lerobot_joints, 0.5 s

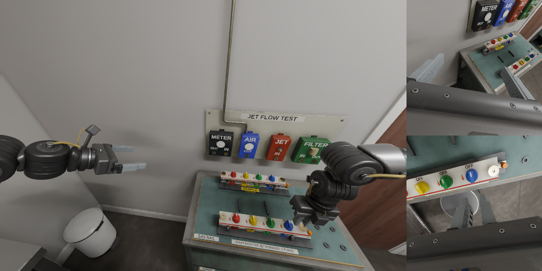R joints 117 65 -127 144 -74 -4 -1, 322 -386 202, 1 0 -100, -26 -96 0, 22. L joints 62 54 -37 125 -63 -5 -83, 534 181 387, 48 -73 -49, -83 -56 1, 110. Torso joints 804. Base. Camera 137 -12 720, 83 -11 -55, -14 -99 0
{"right_j1.pos": 116.8, "right_j2.pos": 65.5, "right_j3.pos": -127.1, "right_j4.pos": 143.6, "right_j5.pos": -73.8, "right_j6.pos": -3.6, "right_j7.pos": -0.6, "right_grip.pos": 20, "left_j1.pos": 62.1, "left_j2.pos": 53.6, "left_j3.pos": -37.4, "left_j4.pos": 125.4, "left_j5.pos": -62.8, "left_j6.pos": -4.8, "left_j7.pos": -83.3, "left_grip.pos": 100, "t1.pos": 804.0, "forward.pos": 0.0, "left.pos": 0.0, "turn_left.pos": 0.0}

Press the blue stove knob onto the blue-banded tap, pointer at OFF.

{"right_j1.pos": 118.3, "right_j2.pos": 65.0, "right_j3.pos": -128.9, "right_j4.pos": 143.8, "right_j5.pos": -72.9, "right_j6.pos": -3.2, "right_j7.pos": -0.3, "right_grip.pos": 20, "left_j1.pos": 62.1, "left_j2.pos": 53.7, "left_j3.pos": -37.3, "left_j4.pos": 125.4, "left_j5.pos": -62.8, "left_j6.pos": -4.7, "left_j7.pos": -83.3, "left_grip.pos": 100, "t1.pos": 803.6, "forward.pos": 0.0, "left.pos": 0.0, "turn_left.pos": 0.0}
